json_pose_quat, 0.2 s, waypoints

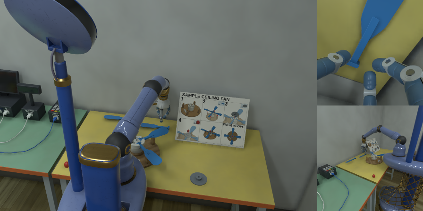R 676 -117 81, 7 -1 -100, 100 -3 7, 25, tips 0 -38 147, 10 6 147, -10 6 146. Base. Camera -931 -302 1210, 83 11 -54, 16 -99 4
{"arm": {"position": [0.676, -0.117, 0.081], "rotation": [0.028, 0.719, 0.694, 0.020], "gripper": 0.025, "thumb": [0.000, -0.038, 0.147], "index": [0.010, 0.006, 0.147], "middle": [-0.010, 0.006, 0.146]}, "base": [0.000, 0.000, 0.000]}

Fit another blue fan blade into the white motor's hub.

{"arm": {"position": [0.676, -0.116, 0.050], "rotation": [0.005, 0.704, 0.710, -0.001], "thumb": [0.000, -0.038, 0.146]}}
